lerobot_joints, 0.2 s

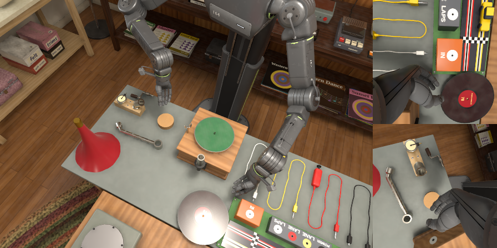R joints 60 35 -85 108 -124 77 32, 472 -57 172, 56 50 -67, -50 -45 -74, 19, tips 12 23 105, 18 55 106, 3 55 105, -10 55 102, -23 57 92. L joints 12 37 -4 78 47 -69 143, 545 403 100, 77 -40 -50, 40 -31 86, 20, tips 13 -23 105, 18 -56 105, 3 -56 105, -10 -56 102, -23 -58 92. Torso joints 849. Base. Camera 869 400 989, -41 -32 -85, -65 76 3
{"right_j1.pos": 59.6, "right_j2.pos": 34.9, "right_j3.pos": -84.6, "right_j4.pos": 108.3, "right_j5.pos": -123.5, "right_j6.pos": 76.8, "right_j7.pos": 32.1, "right_grip.pos": 24, "right_thumb_x.pos": 12.1, "right_thumb_y.pos": 23.4, "right_thumb_z.pos": 104.7, "right_index_x.pos": 18.0, "right_index_y.pos": 55.0, "right_index_z.pos": 105.7, "right_middle_x.pos": 3.0, "right_middle_y.pos": 55.1, "right_middle_z.pos": 105.1, "right_ring_x.pos": -10.3, "right_ring_y.pos": 55.0, "right_ring_z.pos": 102.1, "right_little_x.pos": -23.0, "right_little_y.pos": 56.8, "right_little_z.pos": 91.7, "left_j1.pos": 12.3, "left_j2.pos": 37.1, "left_j3.pos": -4.1, "left_j4.pos": 77.9, "left_j5.pos": 46.8, "left_j6.pos": -68.5, "left_j7.pos": 143.2, "left_grip.pos": 25, "left_thumb_x.pos": 12.9, "left_thumb_y.pos": -22.9, "left_thumb_z.pos": 104.6, "left_index_x.pos": 17.6, "left_index_y.pos": -55.8, "left_index_z.pos": 105.4, "left_middle_x.pos": 3.4, "left_middle_y.pos": -55.6, "left_middle_z.pos": 105.4, "left_ring_x.pos": -10.5, "left_ring_y.pos": -56.3, "left_ring_z.pos": 102.2, "left_little_x.pos": -23.0, "left_little_y.pos": -57.5, "left_little_z.pos": 92.0, "t1.pos": 849.0, "forward.pos": 0.0, "left.pos": 0.0, "turn_left.pos": 0.0}

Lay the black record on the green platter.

{"right_j1.pos": 59.6, "right_j2.pos": 34.9, "right_j3.pos": -84.6, "right_j4.pos": 108.3, "right_j5.pos": -123.5, "right_j6.pos": 76.7, "right_j7.pos": 32.1, "right_grip.pos": 24, "right_thumb_x.pos": 12.1, "right_thumb_y.pos": 23.6, "right_thumb_z.pos": 104.6, "right_index_x.pos": 18.0, "right_index_y.pos": 54.8, "right_index_z.pos": 105.7, "right_middle_x.pos": 3.0, "right_middle_y.pos": 55.1, "right_middle_z.pos": 105.1, "right_ring_x.pos": -10.2, "right_ring_y.pos": 54.9, "right_ring_z.pos": 102.0, "right_little_x.pos": -22.9, "right_little_y.pos": 56.7, "right_little_z.pos": 91.6, "left_j1.pos": 14.9, "left_j2.pos": 32.4, "left_j3.pos": -5.6, "left_j4.pos": 72.9, "left_j5.pos": 39.9, "left_j6.pos": -69.3, "left_j7.pos": 154.5, "left_grip.pos": 25, "left_thumb_x.pos": 12.8, "left_thumb_y.pos": -22.6, "left_thumb_z.pos": 104.6, "left_index_x.pos": 17.6, "left_index_y.pos": -55.4, "left_index_z.pos": 105.5, "left_middle_x.pos": 3.4, "left_middle_y.pos": -54.9, "left_middle_z.pos": 104.9, "left_ring_x.pos": -10.5, "left_ring_y.pos": -56.3, "left_ring_z.pos": 102.3, "left_little_x.pos": -23.0, "left_little_y.pos": -57.4, "left_little_z.pos": 92.0, "t1.pos": 849.0, "forward.pos": -0.3, "left.pos": -0.1, "turn_left.pos": 0.0}
